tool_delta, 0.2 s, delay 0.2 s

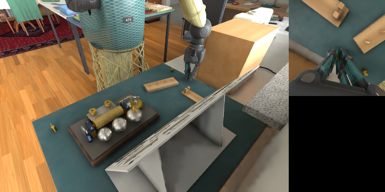R 229 439 666, -1 100 0, -84 -1 54, 8. Base. Camera 470, 0 65 76, 100 1 0

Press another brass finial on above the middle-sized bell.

R500501458500500500492 B500500500
